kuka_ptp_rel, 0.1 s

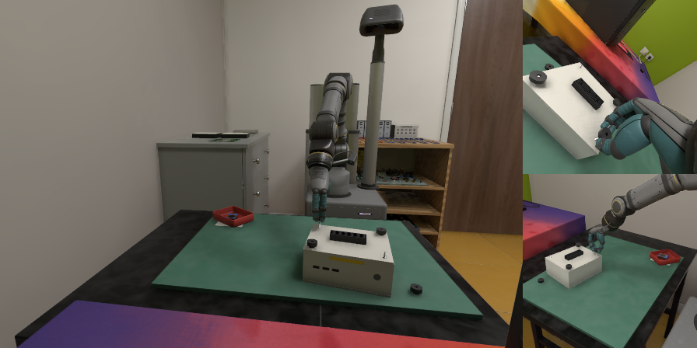R joints -3 14 -12 109 7 20 -5, 537 -51 774, 0 1 -100, 99 -15 0, 14, tips 13 25 104, 20 51 105, 6 53 105. Torso joints 336. Base. Camera 1182 -65 1010, -96 -19 -21, -20 98 0

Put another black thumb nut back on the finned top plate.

PTP_REL {A1 0.03, A2 0.10, A3 0.03, A4 0.07, A5 0.06, A6 -0.16, A7 -0.05}
GRIP(0.0)
